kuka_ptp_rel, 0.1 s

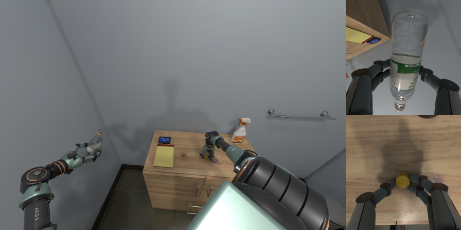R joints 3 47 56 -130 70 -72, 367 -617 837, 0 0 -100, -69 -73 0, 25, tips 0 -24 146, 12 21 147, -12 15 147. L joints 35 -6 67 -126 62 4, 717 9 1125, 52 -78 -35, 84 40 36, 50, tips 0 36 145, 12 -30 146, -12 -31 146. Torso joints 867. Camera 121 -58 1645, 62 -53 -58, -65 -76 0

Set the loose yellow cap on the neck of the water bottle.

R: GRIP(8.2)
R: SET_thumb({thumb_x 0.0, thumb_y 8.0, thumb_z -2.7})
R: SET_index({index_x 0.0, index_y -5.9, index_z -1.9})
R: SET_middle({middle_x 0.0, middle_y -2.4, middle_z -2.2})
L: GRIP(34.8)
